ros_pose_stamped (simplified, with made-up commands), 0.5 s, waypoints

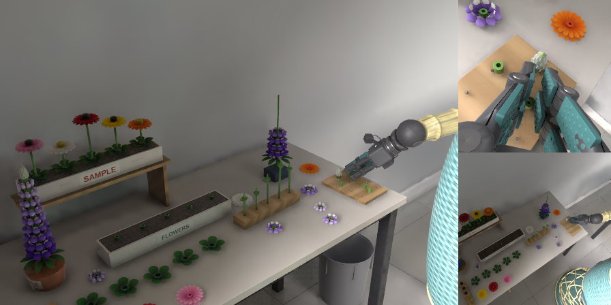R 615 -96 48, 57 41 -71, 58 -81 0, 12. Camera -431 1015 863, 77 -46 -45, -52 -85 -2
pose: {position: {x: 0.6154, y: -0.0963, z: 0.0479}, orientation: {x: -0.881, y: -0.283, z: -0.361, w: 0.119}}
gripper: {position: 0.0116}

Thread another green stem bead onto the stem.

pose: {position: {x: 0.6285, y: -0.0815, z: 0.0954}, orientation: {x: -0.872, y: -0.308, z: -0.359, w: 0.129}}
gripper: {position: 0.0088}
